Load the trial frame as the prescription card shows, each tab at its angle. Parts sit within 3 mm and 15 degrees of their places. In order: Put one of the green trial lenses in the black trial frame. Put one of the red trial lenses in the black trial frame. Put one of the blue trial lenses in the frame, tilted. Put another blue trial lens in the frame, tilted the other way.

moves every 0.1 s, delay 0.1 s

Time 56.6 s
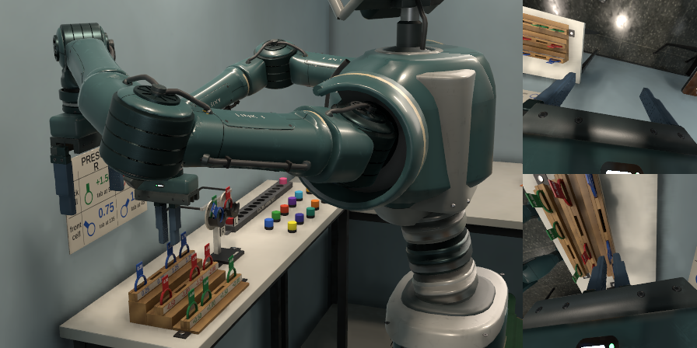C516 R454627591500600500407500538013e506550640 L439580513500600500461500408110e470541446

hold
R501500500500500500487
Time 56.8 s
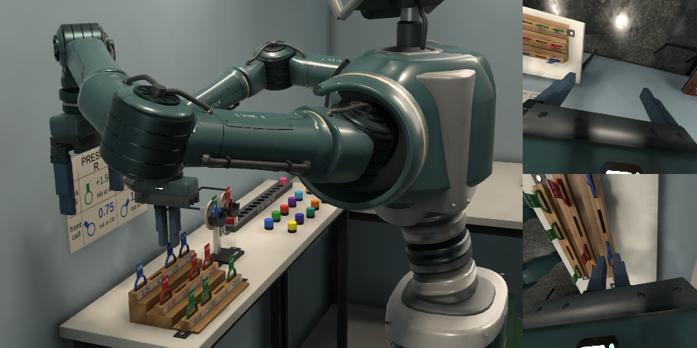C516 R454627591500600500407500538013e506550641 L440580513500600500461500408110e470541446

hold
hold
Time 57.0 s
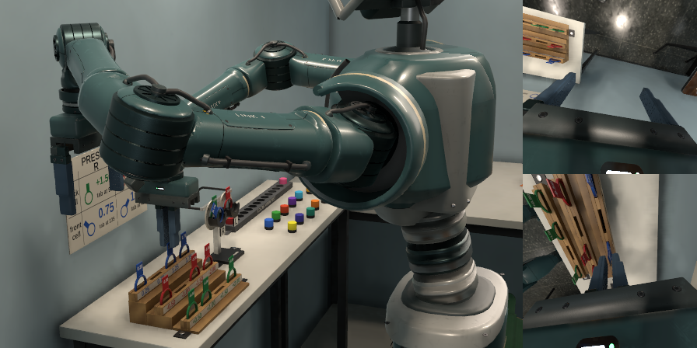C516 R455627591500600500407500538002e506550641 L439580513500600500461500408110e470541446

hold
hold
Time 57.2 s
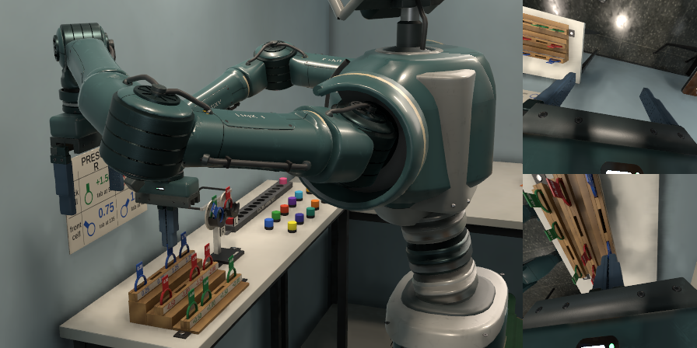C516 R455627591500600500407500538001e506550641 L439580513500600500461500408110e470541446

hold
R500490500
R500480500
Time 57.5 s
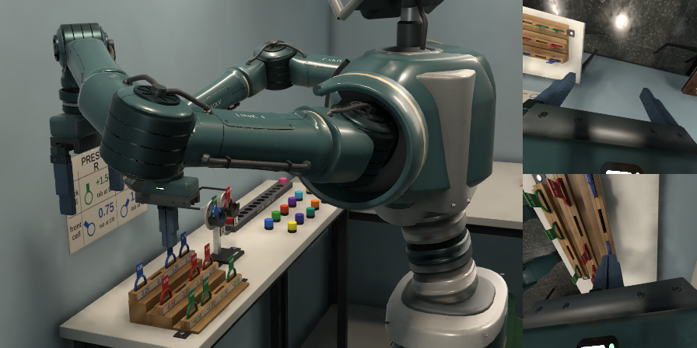C516 R455624591500600500407500538001e507549641 L439580513500600500461500408110e470541446

R500469500
R501463501
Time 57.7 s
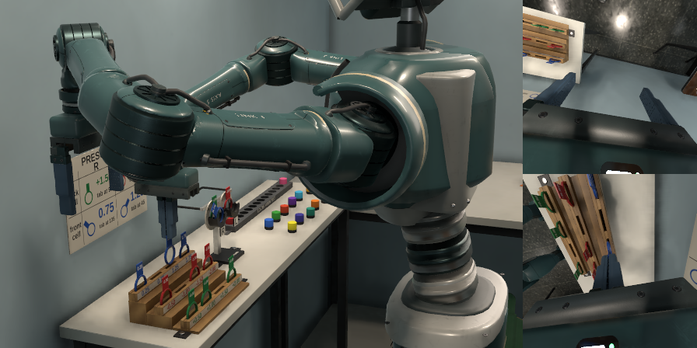C516 R455620591500600500407500538001e507546641 L439580513500600500461500408110e470541446

R502456504499500501500
R505455509497500501500
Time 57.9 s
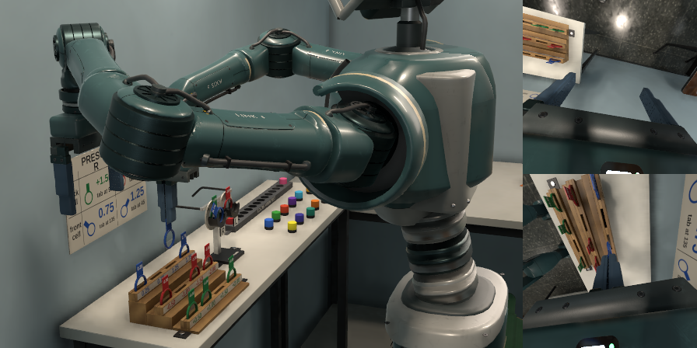C516 R455610592499600500407500538001e509541643 L439580513500600500461500408110e470541446

R511462521492500503500
R518475533488500505500e540495543
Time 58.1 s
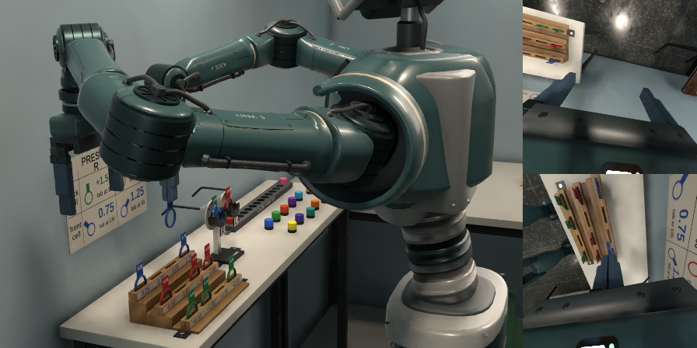C516 R458600597496600492408500538001e514538648 L439580513500600500461500408110e470541446

R522488541485500506500
R522496542484500506500
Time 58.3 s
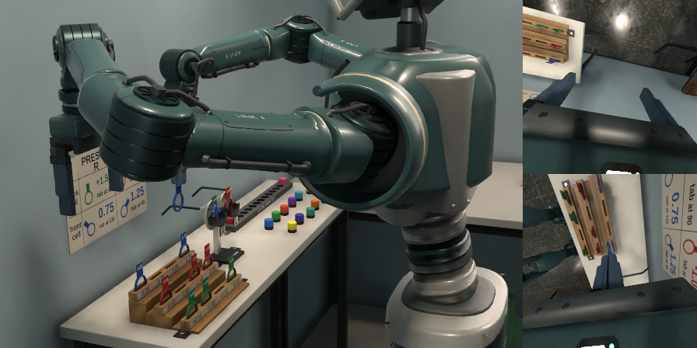C516 R462599604493598484408499538001e525539659 L440580513500600500461500408110e470541446

R522500542484500506500
R523501542485500506500
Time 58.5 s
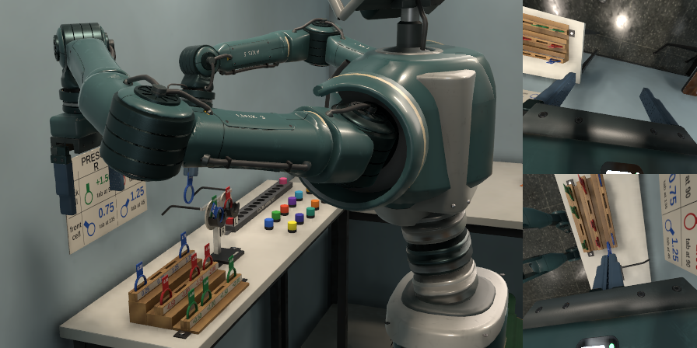C516 R468599615487594469408500538001e537544668 L439580513500600500461500408110e470541446

R523502543485500506500
R523503543484500506500
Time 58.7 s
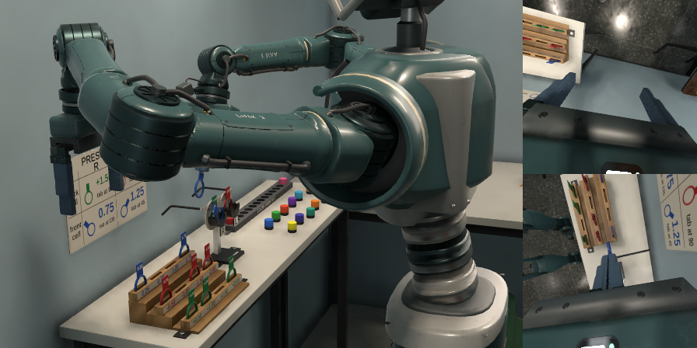C516 R471599622484591462408500538001e549549674 L440580513500600500461500408110e470541446

R522503543484500507500
R522503543484500507500e548514508
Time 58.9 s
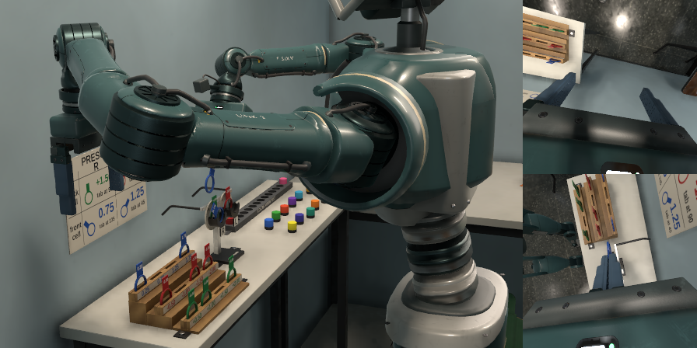C516 R477600634478583448408499538001e560553677 L439580513500600500461500408110e470541446

R522504541485499506500e540510503
R520506537486499506500e530509501
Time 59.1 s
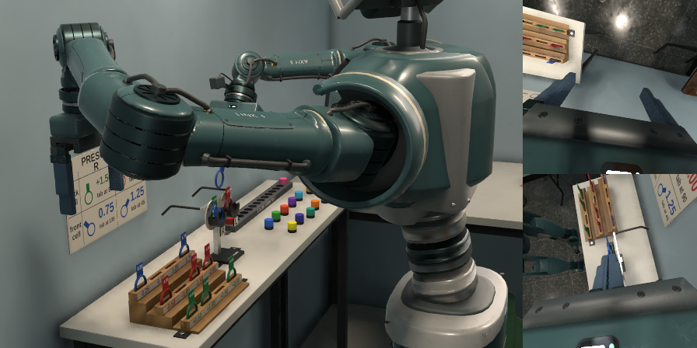C516 R482601642475576439407500538001e569555678 L440580513500600500461500408110e470540446

R513512525491500504500
R506514512496500502500
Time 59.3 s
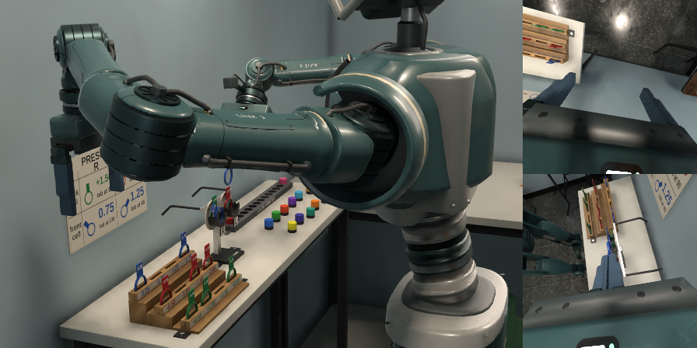C516 R484603647473571435408499538001e574557678 L440580513500600500461500408110e470541446

R501510503
R500504501
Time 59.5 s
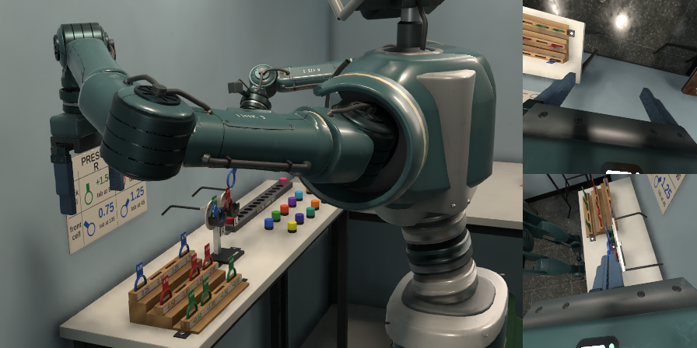C516 R485605647473571435407499538001e574558678 L439580513500600500461500408110e470541446

hold
hold
R501508500500500499500
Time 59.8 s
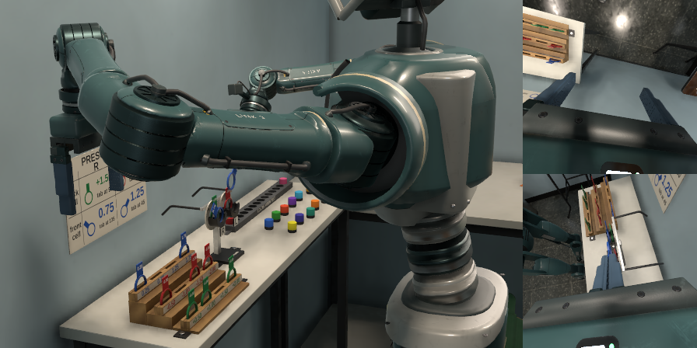C516 R485605647473571435408499538001e574558678 L439580513500600500461500408110e470541446

R501516500
R500522500
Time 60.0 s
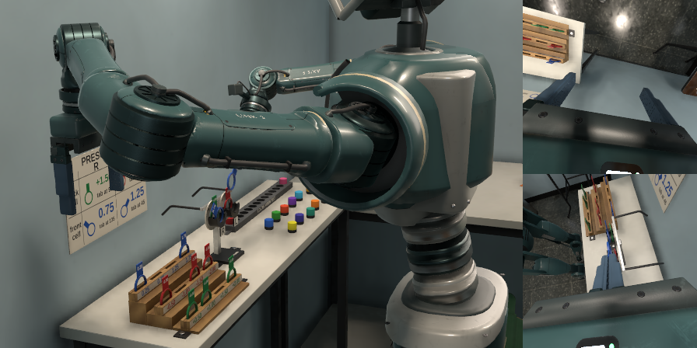C516 R485608647473571435407500538001e574559678 L439580513500600500461500408110e470541446

R500522500
R500519500
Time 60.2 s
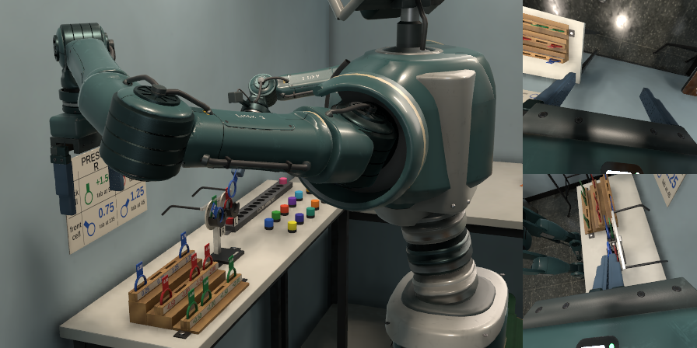C516 R485613647473571435407500538001e573560678 L439580513500600500461500408110e470541446

R500515500
R500513500
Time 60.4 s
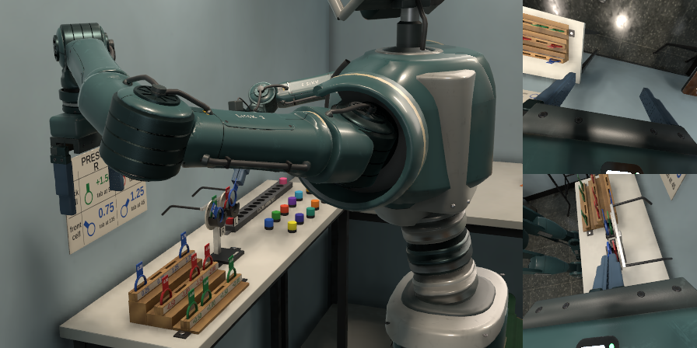C516 R485616647473571435407500538001e573561678 L440580513500600500461500408110e470541446

R500512500
R500507500
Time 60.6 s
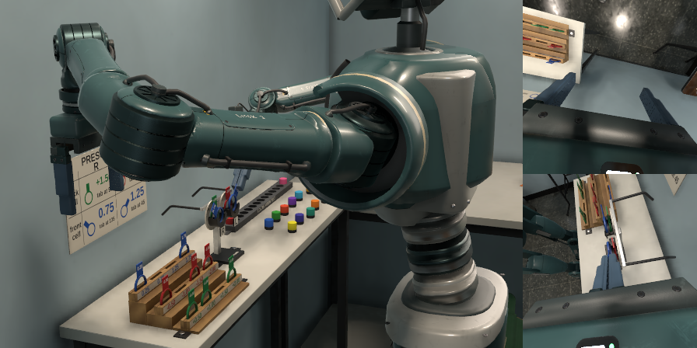C516 R485619647473571435407500538001e572561678 L439580513500600500461500408110e470541446

hold
R500501500500500500500
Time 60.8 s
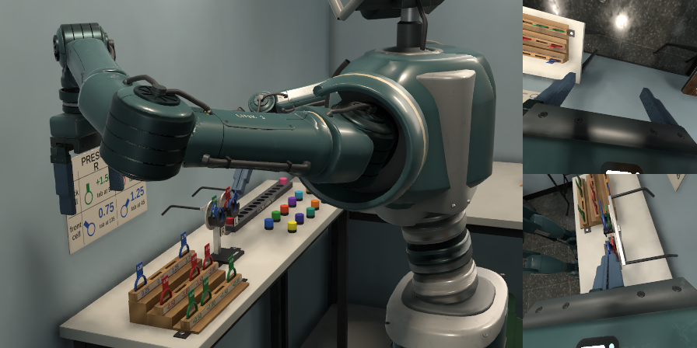C516 R485619647473571435407500538001e572562678 L440580513500600500461500408110e470541446

hold
R500501499500500500512
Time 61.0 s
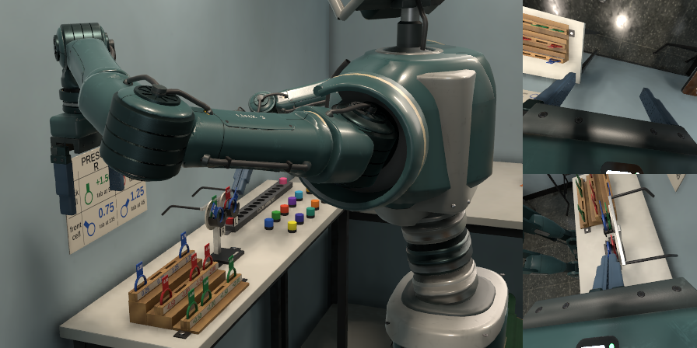C516 R485619647473571435407500538001e572562678 L440580513500600500461500408110e470541446

hold
hold
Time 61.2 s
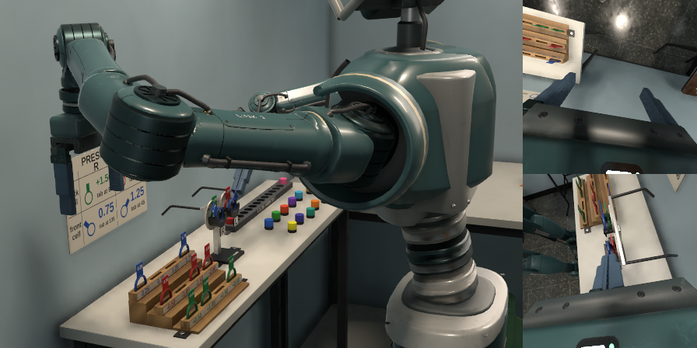C516 R485620647473571435407500538011e572562678 L440580513500600500461500408110e470541446

R500500500
hold
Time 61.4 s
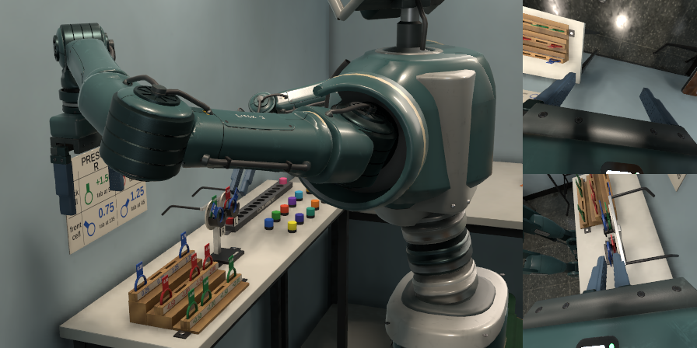C516 R485620647473571435407500538013e572562678 L439580513500600500461500408110e470541446

hold
hold
R502494505
